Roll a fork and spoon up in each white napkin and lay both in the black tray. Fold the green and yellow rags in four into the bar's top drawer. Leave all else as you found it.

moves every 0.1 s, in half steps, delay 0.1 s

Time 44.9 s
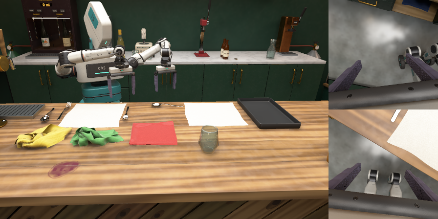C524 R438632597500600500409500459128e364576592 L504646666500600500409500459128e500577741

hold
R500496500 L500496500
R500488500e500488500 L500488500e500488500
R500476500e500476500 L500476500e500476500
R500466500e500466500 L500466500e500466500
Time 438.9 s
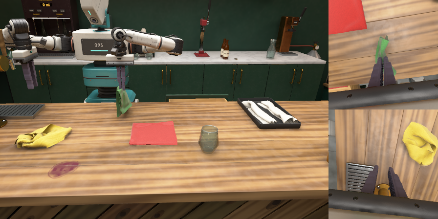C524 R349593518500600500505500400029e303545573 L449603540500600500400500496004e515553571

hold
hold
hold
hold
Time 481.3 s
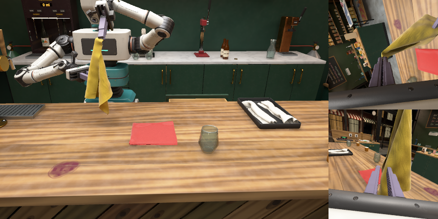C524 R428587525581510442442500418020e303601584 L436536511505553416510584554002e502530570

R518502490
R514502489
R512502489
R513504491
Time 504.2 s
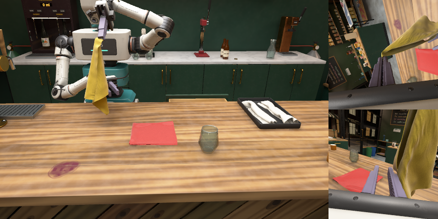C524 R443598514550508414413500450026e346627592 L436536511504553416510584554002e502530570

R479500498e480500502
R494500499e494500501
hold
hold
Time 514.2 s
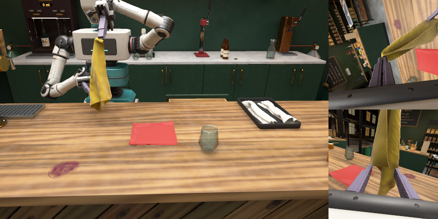C524 R426598517549508413413500451064e329627597 L436536511505553416510584554002e502530570

hold
hold
hold
hold
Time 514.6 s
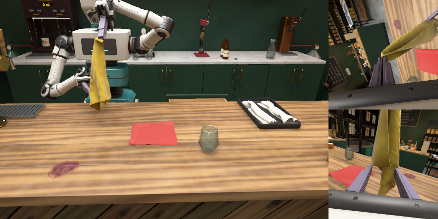C524 R426598517549508413413500451064e329627597 L436536511505553416510584554002e502530570

hold
hold
hold
hold
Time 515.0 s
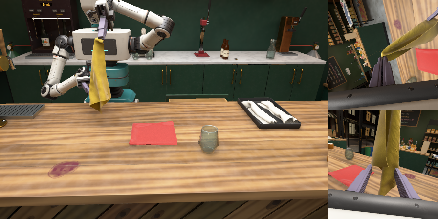C524 R426598517549508413413500451064e329627597 L436536511505553416510584554002e502530570

hold
hold
hold
hold
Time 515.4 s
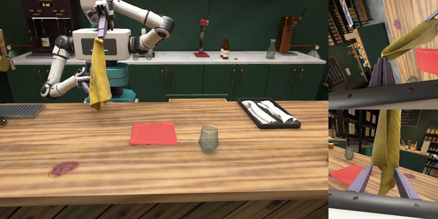C524 R426598517549508413413500451064e329627597 L436536511505553416510584554002e502530570

hold
hold
hold
R492502510500488500490
R484502520500476500480
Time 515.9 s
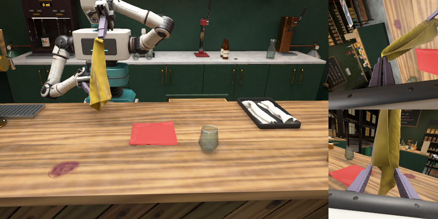C524 R426598517549508413413500451064e329627597 L436536511505553416510584554002e502530570

R480500520500470498500
R481500516500470498488
R480498512500472500500
R480498510500472500494
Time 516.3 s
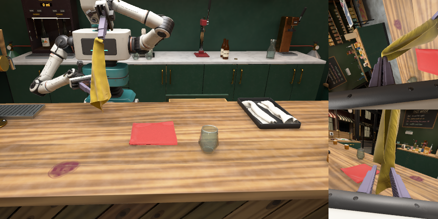C524 R422598521566507425425500434038e311619597 L436536511504553416510584554002e502530570

R478496511500472500500
R477494509500472500494
R481492508500472500500
R485490507500472500500
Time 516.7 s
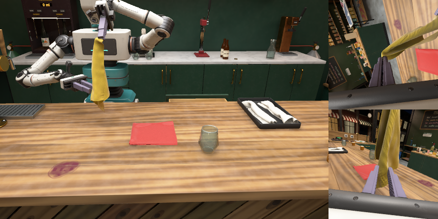C524 R417597523580507441441500420026e296604595 L436536511504553416510584554002e502530570

R491488506500476500500
R492484502500480500496
R496480499500482500500
R495478497500482500500
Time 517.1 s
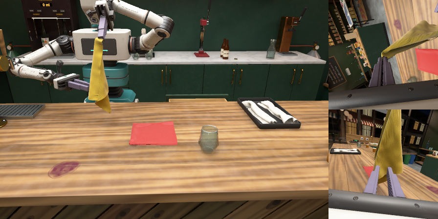C524 R414594524590506456456500410022e288585590 L436536511505553416510584554002e502530570

R499476496500482500500
R499474496500484502500
R502484498500490502500
hold
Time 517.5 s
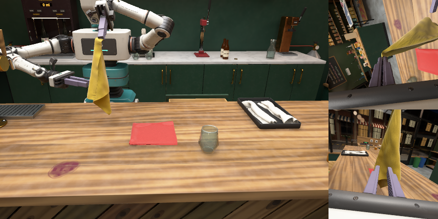C524 R414589523595506468468500405022e288568584 L436536511505553416510584554002e502530570

R500500502
hold
R500500500
hold
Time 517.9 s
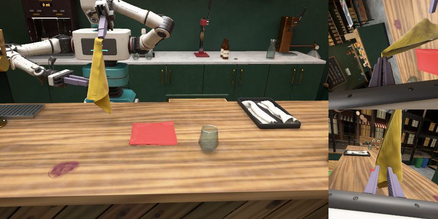C524 R414588523595507470470500405022e288566584 L436536511504553416510584554002e502530570

hold
hold
hold
hold
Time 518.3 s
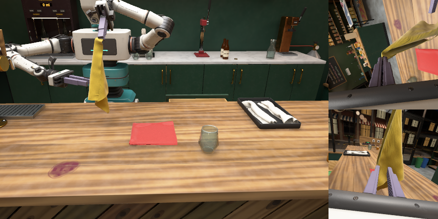C524 R414588523595507470470500405022e289566584 L436536511505553416510584554002e502530570

hold
hold
hold
hold
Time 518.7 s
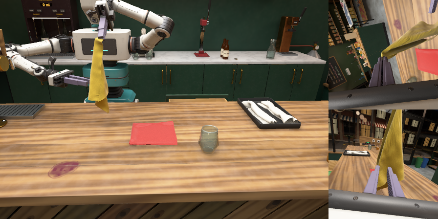C524 R414588523595507470470500405022e289566584 L436536511505553416510584554002e502530570

hold
hold
hold
hold
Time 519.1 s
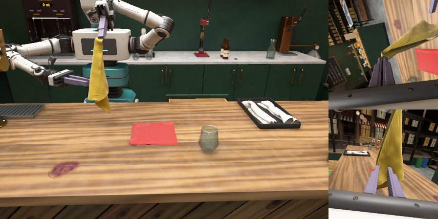C524 R414588523595507470470500405022e289566584 L436536511505553416510584554002e502530570

hold
hold
hold
hold
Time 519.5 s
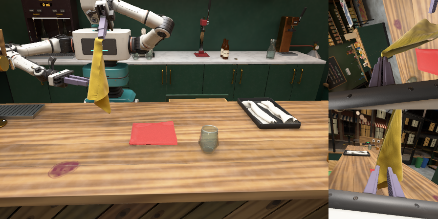C524 R414588523595507470470500405022e289566584 L436536511505553416510584554002e502530570

hold
hold
hold
R506494511500512500497
R511490522500524500500
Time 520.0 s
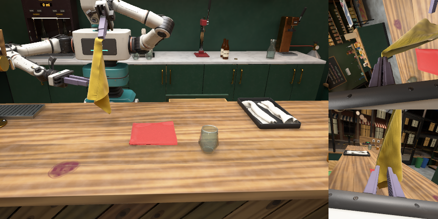C524 R414588523595507470470500405022e289566584 L436536511505553416510584554002e502530570

R512490526500528500500
R511488522498530500500
R511486514498530500500e533608520
R511484506500532498500e546586503
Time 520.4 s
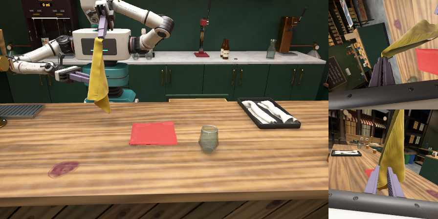C524 R417586529587507452451499413022e289588590 L436536511504553416510584554002e502530570

R515482503500530498500e555570491
R518480500500528500500e565560479
R522480499500526500500
R525480501500526500500
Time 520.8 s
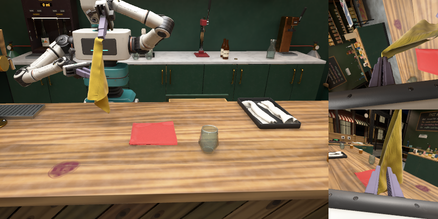C524 R420582530574507433433500426019e301604589 L436536511505553416510584554002e502530570

R525478503500526500500
R525476501500526500497
R526476499500524500500
R526476497500524500500
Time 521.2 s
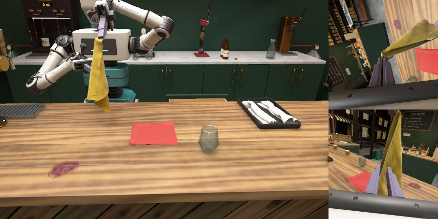C524 R425577530560506420420500440019e321612581 L436536511505553416510584554002e502530570

R525474495500522500500
R525472491500520500500
R524476487500518500500e571480477
R519482484500516500500
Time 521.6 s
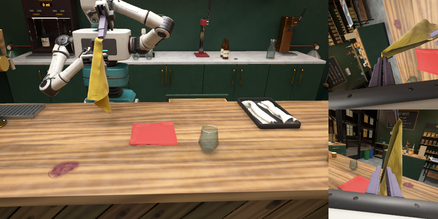C524 R431571529545506411411500455016e342612576 L436536511505553416510584554002e502530570

R513490483
R509498486
R505500485
R505502487500500500500
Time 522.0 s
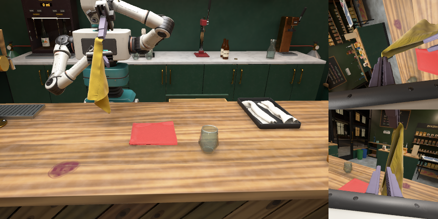C524 R434568525539507408408500461016e350609573 L436536511504553416510584554002e502530570

R502502491
hold
hold
hold
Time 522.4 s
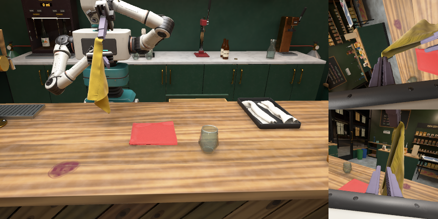C524 R435568523539507408408500461016e350609573 L436536511504553416510584554002e502530570

R501504494
R502508487
R501512485
R502512489
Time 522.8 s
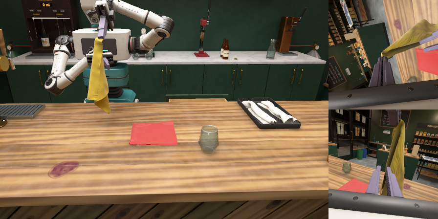C524 R435570522539507408408500461016e349609573 L436536511505553416510584554002e502530570

R503514493
R503516495
R503522495
R504526497
